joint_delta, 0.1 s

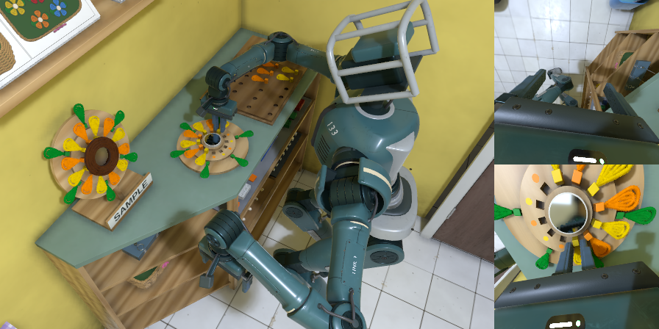R joints 85 28 -80 94 -94 97 -15, 477 -94 844, 0 1 -100, 98 -18 0, 15. L joints 146 96 -122 117 -83 113 -90, 309 445 935, 0 -1 -100, 91 -40 0, 110. Torso joints 264. Base. Camera 192 827 1840, 12 -61 -78, -97 -23 3

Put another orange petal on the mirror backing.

R511498507498510512501505 B500500500
